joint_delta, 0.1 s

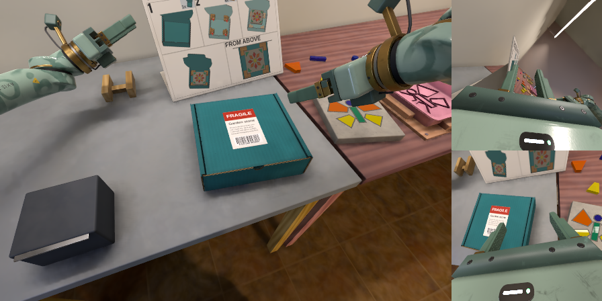R joints 136 59 -115 128 -124 54 34, 558 -170 163, 61 38 -70, 53 -85 0, 90. L joints 95 44 -93 58 21 58 -110, 754 230 203, 56 -77 30, -78 -37 50, 36. Torso joints 184. Base. Head 0 52. Camera 214 0 408, 61 0 -79, 0 -100 0

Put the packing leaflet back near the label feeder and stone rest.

R501502500501500500500500 L500501501503501498499500 B515522492
